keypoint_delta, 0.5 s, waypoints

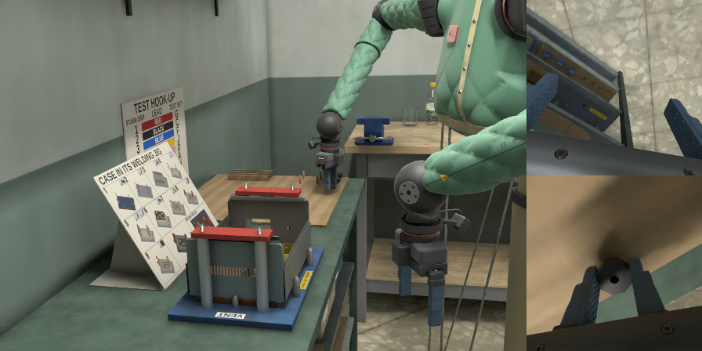R 208 545 1994, 0 100 0, 60 0 80, 31. L 252 480 963, 0 100 0, 18 0 -98, 110. Base. Camera 583, -1 24 97, 100 4 0

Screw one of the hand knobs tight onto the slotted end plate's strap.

R432420332506501508494501492 L500500499 B500500500
